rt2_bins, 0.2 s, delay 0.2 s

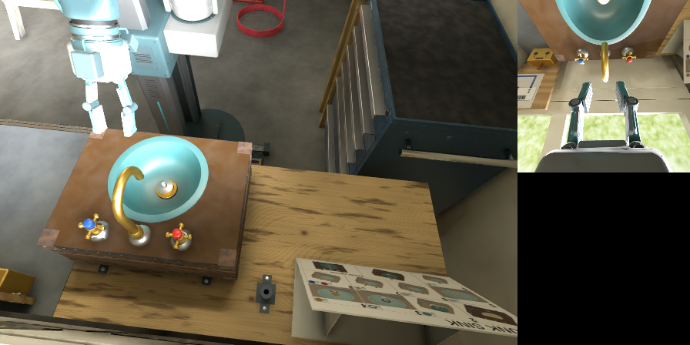R 91 -676 417, -1 -47 -88, 100 1 -1, 41. Camera 362 -970 823, -3 49 -87, 99 11 3

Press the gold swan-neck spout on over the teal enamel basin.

0 128 135 133 128 128 128 147
